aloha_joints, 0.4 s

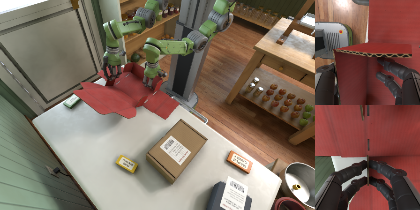R joints -11 4 59 46 36 -116 -42, 618 -111 961, 27 0 -96, 0 100 0, 0, tips 18 -6 146, 18 8 146, -18 8 146, -18 -6 146. L joints -18 -8 56 62 59 -145 -104, 474 66 908, -3 0 -100, 100 1 -3, 36, tips 18 26 147, 18 -26 147, -18 -26 147, -18 26 146. Torso joints 759. Base. Camera 1011 468 1623, -49 -32 -81, -61 79 5
[-0.312, -0.145, 0.974, 1.081, 1.023, -2.530, -1.810, 0.28, 0.018, 0.026, 0.147, 0.018, -0.026, 0.147, -0.018, -0.026, 0.147, -0.018, 0.026, 0.146, -0.183, 0.077, 1.033, 0.803, 0.620, -2.020, -0.728, 0.00, 0.018, -0.006, 0.146, 0.018, 0.008, 0.146, -0.018, 0.008, 0.146, -0.018, -0.006, 0.146, 0.759, 0.000, 0.000, 0.000]

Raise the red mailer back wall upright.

[-0.309, -0.123, 0.946, 1.055, 1.018, -2.519, -1.819, 0.31, 0.018, 0.029, 0.148, 0.018, -0.026, 0.146, -0.018, -0.026, 0.147, -0.018, 0.042, 0.150, -0.209, -0.176, 1.068, 1.053, 0.499, -1.852, -0.791, 0.00, 0.018, 0.007, 0.139, 0.018, -0.011, 0.136, -0.018, -0.011, 0.136, -0.018, 0.012, 0.136, 0.758, 0.000, 0.000, 0.000]
